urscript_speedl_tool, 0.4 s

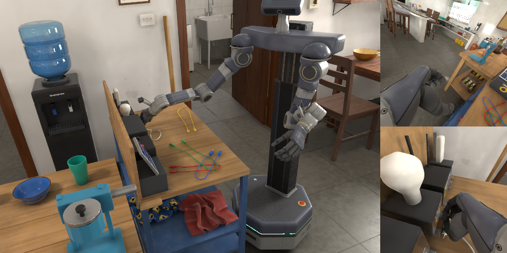R -332 774 1531, -49 86 -15, -30 0 96, 0, tips 11 45 106, 21 42 100, 6 43 74, -10 40 66, -21 39 59. L 318 666 1039, -82 57 3, 4 0 100, 60, tips 15 -9 125, 21 -84 126, 4 -85 125, -12 -85 122, -28 -87 109. Base. Camera 815, -3 46 89, 100 6 0

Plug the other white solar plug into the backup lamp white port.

speedl(in_tool([-0.066, 0.018, -0.060, 0.04, 0.14, -0.07]), a=5) # right
rq_move(255) # right
set_thumb([-0.004, -0.023, 0.001]) # right
set_index([-0.002, 0.022, 0.001]) # right
set_middle([0.000, 0.000, 0.000]) # right
set_ring([0.000, 0.000, 0.000]) # right
set_little([0.000, 0.000, 0.000]) # right
speedl(in_tool([0.000, 0.000, 0.000, 0.00, 0.00, 0.00]), a=5) # left
rq_move(95) # left
set_thumb([0.000, 0.000, 0.000]) # left
set_index([0.000, 0.000, 0.000]) # left
set_middle([0.000, 0.000, 0.000]) # left
set_ring([0.000, 0.000, 0.000]) # left
set_little([0.000, 0.000, 0.000]) # left
set_base([-0.001, 0.000, -0.002])
